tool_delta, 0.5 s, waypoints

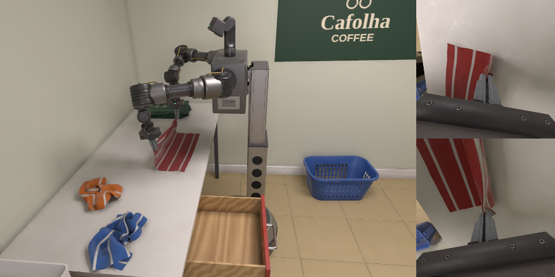R -250 783 1866, 1 100 0, -99 1 17, 2. L -338 792 1430, 16 99 -2, -97 16 17, 3. Base. Camera 1723, -2 46 89, 100 4 0

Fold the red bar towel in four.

R499424531523500500498 L505434536513500500497 B500500500
